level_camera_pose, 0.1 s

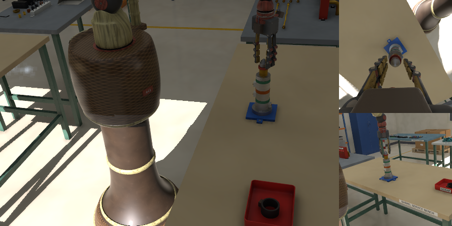R 305 728 1430, 0 100 0, -62 0 79, 52. Base. Camera 978, -5 55 83, 100 9 0
R576682608500600500438500579052 B500500500

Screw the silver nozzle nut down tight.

R576678608500600500438500579092
